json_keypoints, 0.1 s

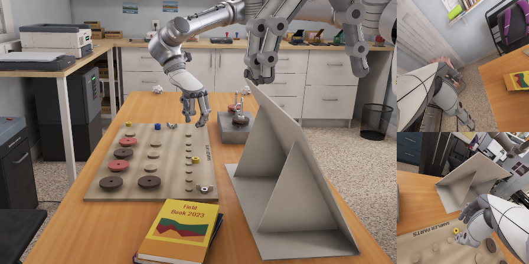R 583 -342 126, -3 -1 -100, -45 89 0, 33, tips 14 25 134, 26 74 135, 7 74 135, -11 43 71. L 638 284 388, 0 0 -100, -100 0 0, 104, tips 9 10 133, 25 -112 135, 6 -113 135, -11 -113 131. Base. Camera 864 626 453, -27 -90 -34, -96 28 2
{"right": {"points": [586.9, -340.3, 245.9, 595.3, -365.4, 125.9, 571.6, -318.2, 126.0], "thumb": [14.4, 25.2, 133.9], "index": [25.6, 74.2, 135.5], "middle": [6.5, 74.4, 135.3], "ring": [-10.6, 43.4, 71.2]}, "left": {"points": [638.4, 283.8, 508.2, 576.3, 283.9, 388.3, 700.0, 283.9, 388.0], "thumb": [8.8, 10.0, 133.1], "index": [24.9, -112.4, 134.8], "middle": [6.5, -112.6, 135.3], "ring": [-11.3, -113.3, 131.3]}, "base": [0.0, 0.0, 0.000]}

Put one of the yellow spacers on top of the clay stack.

{"right": {"points": [601.6, -311.4, 211.0, 613.1, -333.0, 90.9, 588.5, -289.9, 91.0], "thumb": [14.4, 25.2, 134.9], "index": [25.6, 73.2, 135.5], "middle": [6.6, 73.4, 135.3], "ring": [-10.6, 43.4, 72.2]}, "left": {"points": [638.4, 284.1, 508.2, 576.3, 284.3, 388.4, 700.0, 284.3, 388.1]}, "base": [0.1, 0.0, 0.000]}
